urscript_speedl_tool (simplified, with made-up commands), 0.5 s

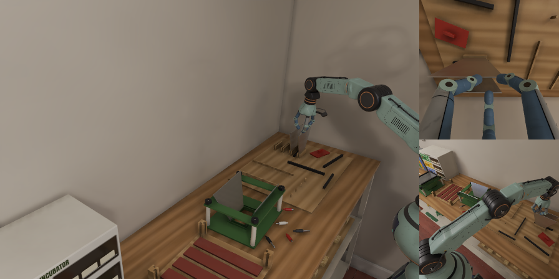R 515 724 1650, -8 99 6, -92 -5 -40, 31, tips 0 -23 146, 21 12 147, -20 11 146. Base. Camera 1739, 1 44 90, 100 -2 0

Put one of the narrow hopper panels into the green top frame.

speedl(in_tool([0.000, 0.000, 0.000, 0.00, 0.00, 0.00]), a=5)
rq_move(199)
set_thumb([0.000, 0.000, 0.000])
set_index([0.000, 0.000, 0.000])
set_middle([0.000, 0.000, 0.000])
set_base([0.002, -0.094, 0.000])
